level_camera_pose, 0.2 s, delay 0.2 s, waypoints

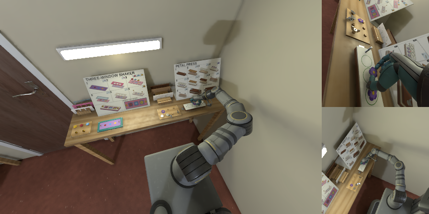R 279 689 572, -1 100 4, -87 -3 49, 12, tips 14 21 90, 14 55 92, 5 37 57. Base. Camera 1543, 0 79 62, 100 0 0
R570672393499600504413497549012t500500500i500500500m500500500 B500500500

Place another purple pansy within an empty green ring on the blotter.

R570675393499600504413497550010t500501499i500496499m500500501
